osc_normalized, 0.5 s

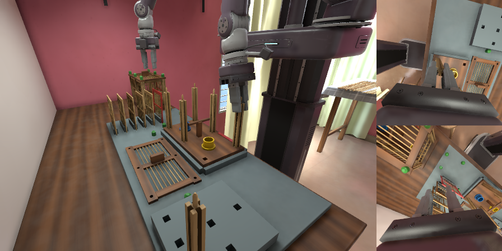R 370 -411 1046, 0 0 -100, -71 70 0, 34. L 275 89 962, 1 25 -97, 100 1 1, 17. Base. Camera 650 434 1137, -45 -79 -43, -86 51 -3

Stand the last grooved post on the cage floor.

[0.000, 0.000, 0.000, 0.000, 0.000, 0.000, 0.27, 0.001, -0.002, 0.018, 0.000, 0.000, 0.000, 0.33, 0.000, 0.000, 0.000]
